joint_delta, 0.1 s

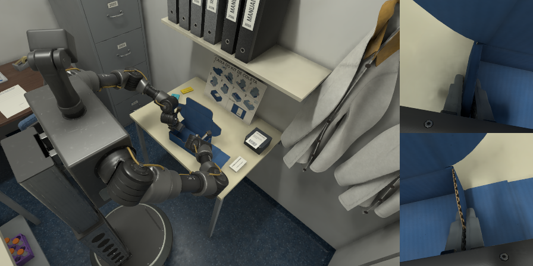R joints 48 15 -83 79 -25 -56 97, 593 -43 25, 60 12 -79, 20 -98 0, 2. L joints 63 18 -100 84 -62 -51 -21, 559 165 27, 46 15 -88, 19 -98 -7, 12. Torso joints 853. Base. Camera -15 -596 1138, 45 45 -77, 75 -66 5

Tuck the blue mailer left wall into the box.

R501501491496509510494498 L488483486470521481494497 T498 B500500500
